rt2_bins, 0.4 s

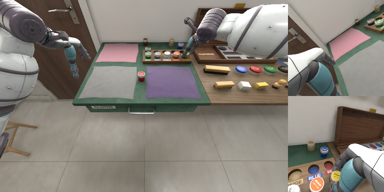R 893 -257 854, 21 26 -94, 77 -63 0, 29, tips 22 29 153, 30 77 154, 6 79 154. L 698 321 896, 0 0 -100, -100 0 0, 119, tips 21 13 152, 30 -130 154, 6 -130 154. Base. Camera 254 1 1218, 62 1 -79, 2 -100 0

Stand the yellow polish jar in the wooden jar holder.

0 128 128 128 128 128 128 196 127 116 130 128 136 130 128 132 129 128 128 128 128 128 128 0 128 128 128 128 128 128 128 128 128 128 128 128
